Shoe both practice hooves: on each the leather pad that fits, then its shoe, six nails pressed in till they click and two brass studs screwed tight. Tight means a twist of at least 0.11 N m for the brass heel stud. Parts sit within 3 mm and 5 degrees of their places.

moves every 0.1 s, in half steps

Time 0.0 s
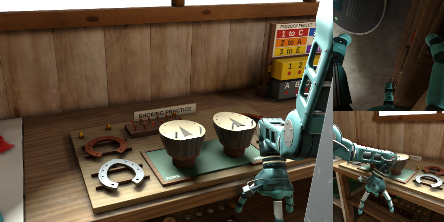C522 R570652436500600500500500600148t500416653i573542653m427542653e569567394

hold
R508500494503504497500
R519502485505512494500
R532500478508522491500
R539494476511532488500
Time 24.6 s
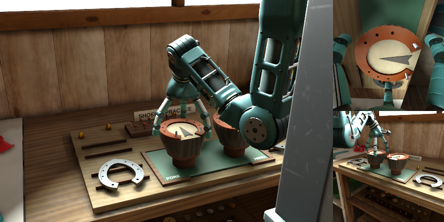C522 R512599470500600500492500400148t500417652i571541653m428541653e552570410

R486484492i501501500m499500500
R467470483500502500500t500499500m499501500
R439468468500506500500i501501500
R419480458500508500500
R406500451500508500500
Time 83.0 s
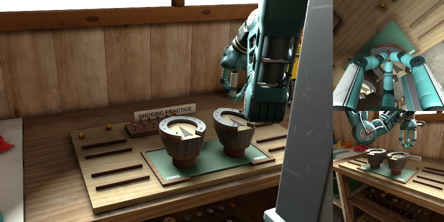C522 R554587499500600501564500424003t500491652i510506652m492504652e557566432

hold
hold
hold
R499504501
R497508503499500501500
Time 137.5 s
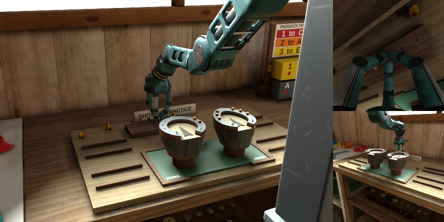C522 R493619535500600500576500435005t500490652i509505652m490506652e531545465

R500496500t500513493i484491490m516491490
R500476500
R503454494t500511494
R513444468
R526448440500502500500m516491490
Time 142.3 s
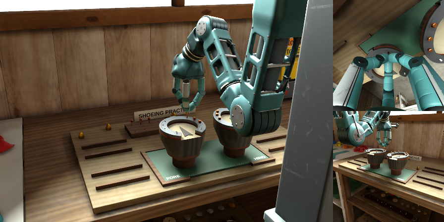C522 R516589483500600500575500434001t500492652i508504652m492505651e549569421

Rt500502501i499499502m501500502
Rt500504500i496498500m504498500
R500508500t500502499i497498499m502499499
R501516499t500506497i494496496m505497497
R501522499t500508496i491495494m508495495
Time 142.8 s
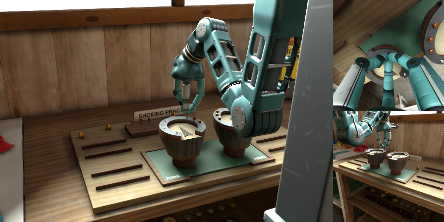C522 R516591483500600501575501434000t500493653i507504653m493504652e549569420

R501526499i491495495
R501528499
R500526500
R500520500
hold
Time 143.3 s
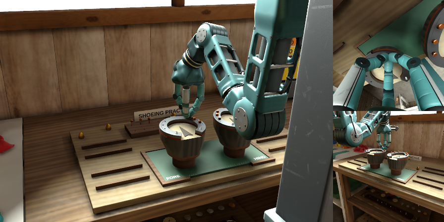C522 R516594483499600501575501434000t500493653i507504653m493504652e550569418

hold
R497496506t500505498i495497497m505497498
R491482516t500501500i499499500m501500500
R470488546t500498500i501501500m498501500
R454504572t500493499i506503499m494504499
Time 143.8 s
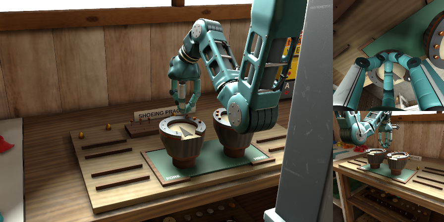C522 R512592489500600500575500434002t500491653i508505653m491505652e548568423

R446524587t500491499i507504499m492504500
R445534588m495503500
R444542590
R445542588
R445544588
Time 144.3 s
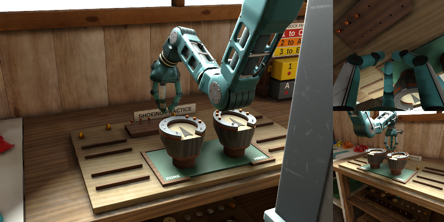C522 R498601512500600499575499434017t500483653i514508652m486508652e539562441

R445544585
R446542584501498501500
R452538578
R461530562
R473522543
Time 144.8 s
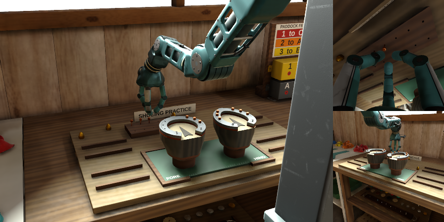C522 R486611530500600499575499434017t500483653i514508652m486508652e529549459

R487510523
hold
hold
hold
R498510496
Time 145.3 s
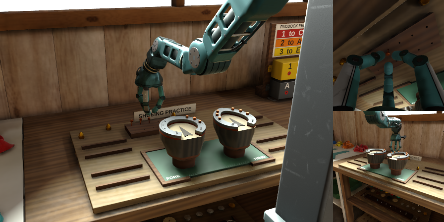C522 R485612532500600500575500434017t500483653i514508652m486508652e528546462

R497520494
R497528494
R499528499503500500500t500503500i498499500m502499500
R500522500t500505500i496497500m504498500
R501516499t500505500
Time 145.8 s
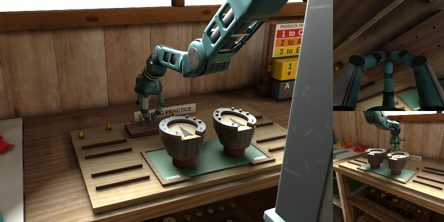C522 R485618531500600501575500434011t500486653i512507653m488507652e527546461

R500508500t500505500i495497500m504498500
Rt500505500i495497500m504498500
Ri497499500m504498500
Rt500505497i494497496m506497496
Rt500509494i488493491m512493492
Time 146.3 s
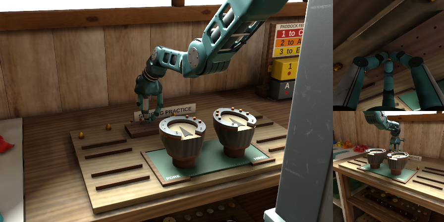C522 R485619531500600501575501434005t500490653i509505653m491505652e527546462

Rt500513492i483490488m516491489
R500496500
R501476499i485491490
R501454493
R509442467500498500500
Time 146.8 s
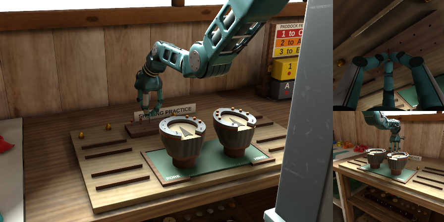C522 R485613530500600501575501434003t500491652i509505652m491505652e528548460

R516444436499494499500
R524448413499492499500
R526448404499492501500
R529448399497492500500
R528450397499492499500
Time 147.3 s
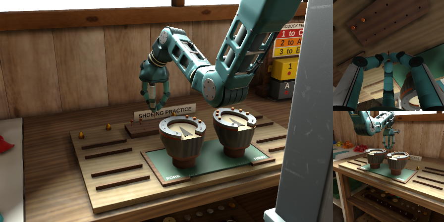C522 R492599508500600501580501440003t500491652i509505652m491505652e535560443

R528450397499490499500
R528450397499490499500
R525454400499492499500
R525460403497492500500
R523476420497494500500
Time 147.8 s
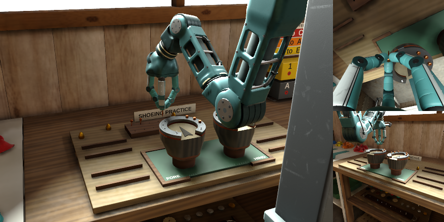C522 R498587482499600502584502446003t500491652i509505652m491505652e542567427

R516490441499494499500
R509500467
hold
R499502499497500500500
hold
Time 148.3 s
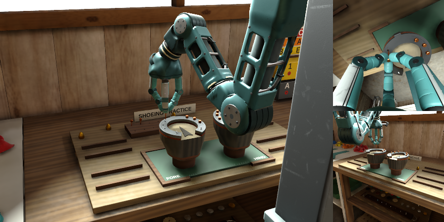C522 R500587476500600501585501447003t500491652i509505652m491505652e544568422

hold
R499504499
R497506497499500499500
R497510497
R497510500
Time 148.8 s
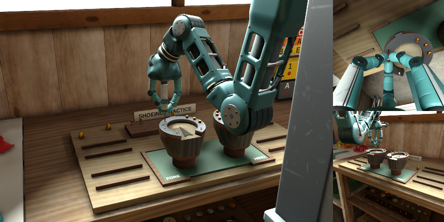C522 R499588476500600500585500447003t500491652i509505652m491505652e544568422

R500514500
R501512501
R501512501
R500512503
R500512500
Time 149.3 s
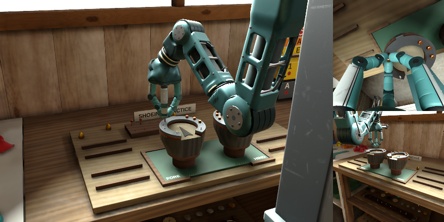C522 R499591476500600500585500447003t500491652i509505652m491505651e545568421

R501512501
R501514501
hold
R500506500
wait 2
R500502500t500508496i489494494m510494494
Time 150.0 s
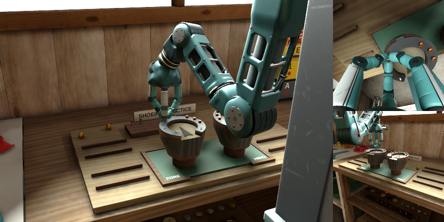C522 R500593477500600500585500447004t500490652i509505652m491505651e546569420

Rt500502499i497498499m503498499
R500500500t500499500i501500500m499500500
R500498500t500499500i501501500m499501500
R500492500t500498499i501501499m499501499
R500486500t500502499i498499499m501499499
R500482500t500506498i493496497m506496498
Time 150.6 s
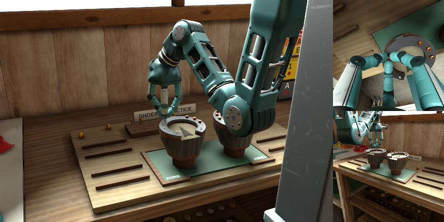C522 R500591477500600500585500447006t500489652i510506652m490506651e545568421

R500484500t500507498i492495496m507496497
Rt500504498i494497497
Rt500504498i495497497m505497497
R500502500t500499501i501501502m499501502
Rt500502502i499499502m501500502
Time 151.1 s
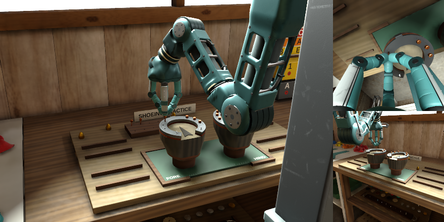C522 R500590477500600500585500447002t500491652i508505652m492505652e545568422

R500502500
Rt500504500i496498500m504498500
R500502500t500505497i495497497m505497497
R500510500t500507496i491495495m508495495
R500518500
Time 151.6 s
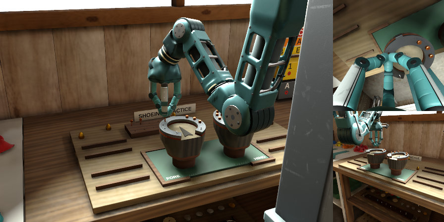C522 R499590477500600500585500447000t500493653i507504653m493504652e545568422

R501524499t500507497m508495496
R501528499
R500528500
R500524500
R500518500
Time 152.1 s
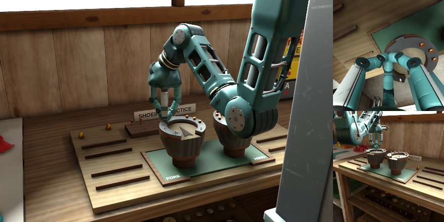C522 R500594477500600500585500447000t500493653i507504653m493504653e546569420

hold
hold
R497496506t500505498i494497497m505497497
R492482517499502499500t500501499i499499499m501499499
R479490549500506500500t500498500i502501500m498501500
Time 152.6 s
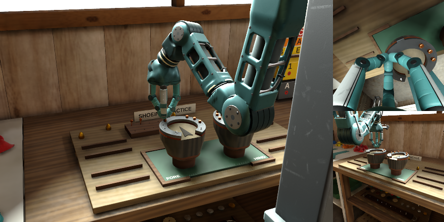C522 R498592479500600500584500446000t500492653i507504653m492504653e545568422

R467508576500510500500t500493500i506503500m494504500
R462526590500512500500t500491500i507504500m493504500
R461536595501512501500
R461542595501512501500t500496499
R461542595501514501500
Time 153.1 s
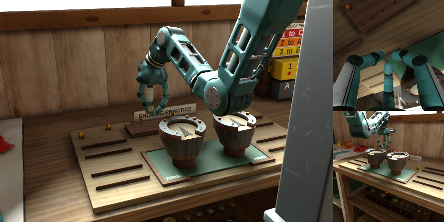C522 R489600502500600499578499438017t500483653i514508653m486508653e536563437

R461542595501514501500
R461542595501512501500
R462540590503512500500
R466538583503512500500
R473530565
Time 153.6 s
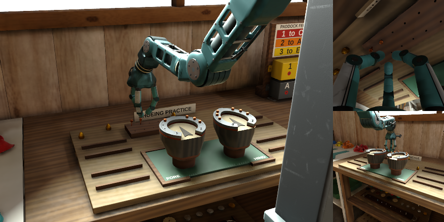C522 R479610524501600499571499430018t500483652i515508653m485509653e526551454

R482520546501506501500
R489510523
R497502509
hold
hold
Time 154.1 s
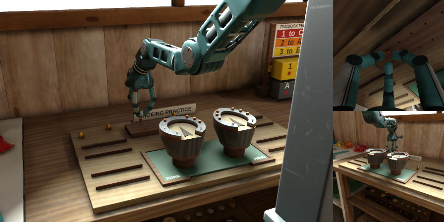C522 R478612529500600499570499429018t500483652i515508653m485509653e523546460

R499508501501500501500
R499518504
R500526503501500501500
R500526503t500502501i496498500m503498500
R500522500t500504501i495497500m505497500
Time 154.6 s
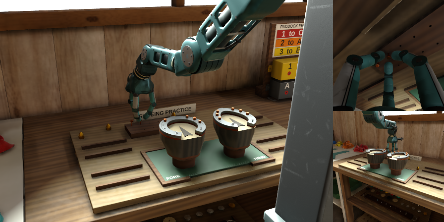C522 R478617529499600500570501428015t500483653i513508653m486508653e523545461

R500514500t500505500i494497499
R501508499t500506499i494497499m505497499
R500504500t500506500i495497500m505497500
Rt500501499i499499499m502499499
Rt500505497i493496495m507496495
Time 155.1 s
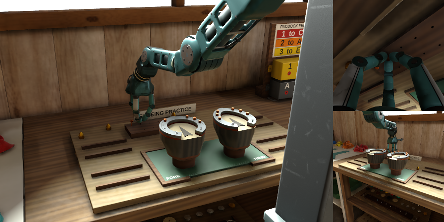C522 R478618529499600501570501428006t500488653i509505653m490506653e523544461

Rt500510494i486492491m513492491
Rt500513493i483490489m516491489
R500498500
R500478500
R503458494i485491490
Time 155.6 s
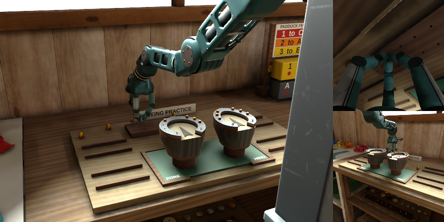C522 R478616529499600501570501428003t500489652i508504652m491505652e523545461

R510444469500496500500
R521444440500490500500
R528448417500488500500
R531450408499486499500
R534454405499486499500
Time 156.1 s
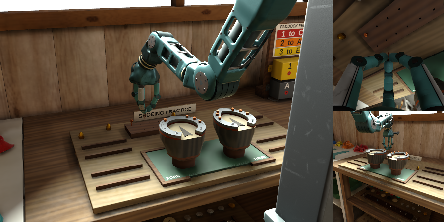C522 R483602512499600501576501435003t500489652i508504652m491505652e530557447

R532454407499486499500
R534456405499486499500
R531454406499484499500
R532454404499484499500
R532456407499486499500
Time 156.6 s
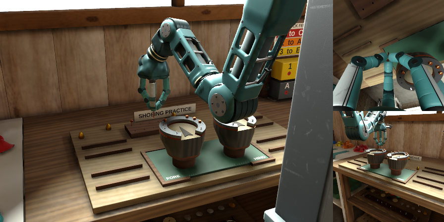C522 R492590488499600502584502445003t500489652i508504652m491505652e538565431

R531462408499486499500
R528472414497486500500
R523490431497490500500
R517504453499494499500
R508506477499496499500
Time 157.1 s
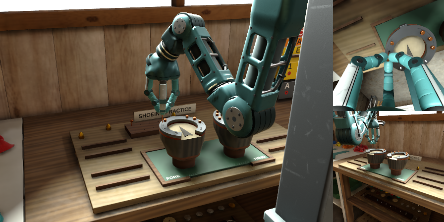C522 R498586471499600501588501452003t500489652i508504652m491505652e545569420

R501502493
hold
R500502500499500499500
R500502500
R500504503
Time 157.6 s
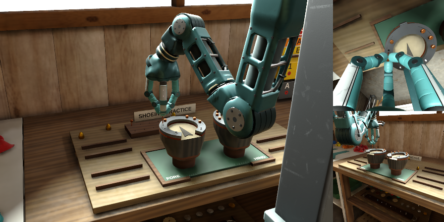C522 R498587470500600501588500453003t500489652i508504652m491505652e545569420

R502506504
R502510504
R501512501
R500512500
R499512499
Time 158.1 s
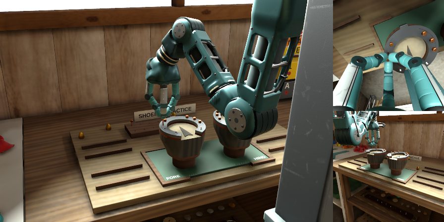C522 R498589471500600500588500453003t500489652i508504652m491505652e546569419

R500512497
R500512497
R500512497
R500514497
R501512499i484491489m515492491
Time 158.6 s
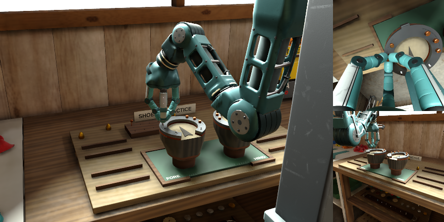C522 R498592470500600501588501453003t500489652i508504652m491505652e547569417

R500508500
hold
hold
Rt500510495i487492492m513493493
R500500500t500504498i494497497m506497497
Rt500499500i501500500m500500499
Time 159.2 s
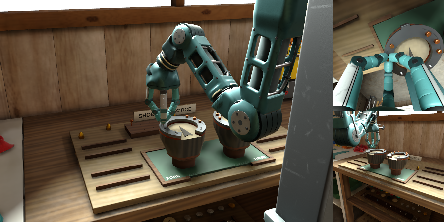C522 R498592470500600501588501453004t500489652i508505652m491505652e548569417

R499498501t500499500m499500500
R499492501t500498500i501501500m499501500
R500486500t500501500i498499499m502499499
R500482500t500507497i491495495m509495495
R500484500t500511494i485491491m514492491
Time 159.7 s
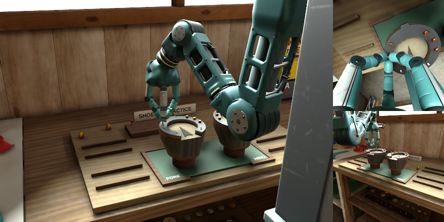C522 R498590471500600501588501453002t500490651i507504651m492505651e547569418

Rt500511494i486492491m514492491
hold
R500504500t500500502i499500502m500500502
R500506500m500500503
R500512500t500502502i498499502m501499502
